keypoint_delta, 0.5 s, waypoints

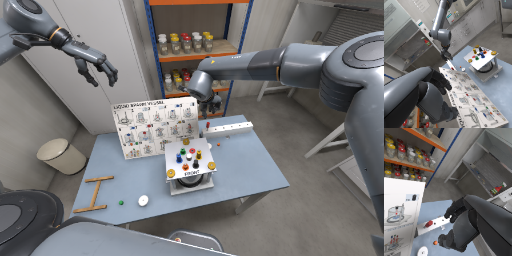R 80 436 489, 1 100 -2, 64 1 76, 38, tips 17 19 123, 26 74 124, 6 74 125, -13 40 67. L -330 259 461, 0 100 0, -99 0 -17, 40, tips 16 -18 123, 26 -75 125, 6 -75 125, -13 -40 67. Base. Head 10 48. Camera 671, 0 74 67, 100 0 0

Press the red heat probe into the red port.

R511564540500500494495500509t500500500i500500500m500500500r500500499 L500500500496500500505500501t500501500i500500500m500500500r500500500 B500500500
